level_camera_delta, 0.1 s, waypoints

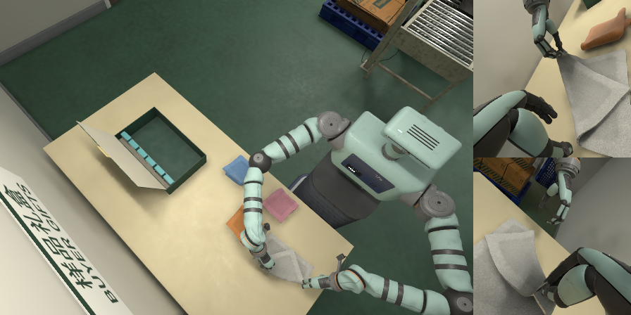R 199 1152 62, 0 100 1, 60 0 -80, 0, tips 11 35 103, 14 47 105, 3 49 104. L 385 1157 -13, 0 100 0, 97 0 22, 40, tips 13 -13 104, 18 -65 105, 4 -65 105. Base. Camera 1257, 7 91 41, 100 -7 0

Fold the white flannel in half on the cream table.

R490506492499514501499t505522489i503484493m500493497 L507505507500485500501t500500500i500500500m500500500
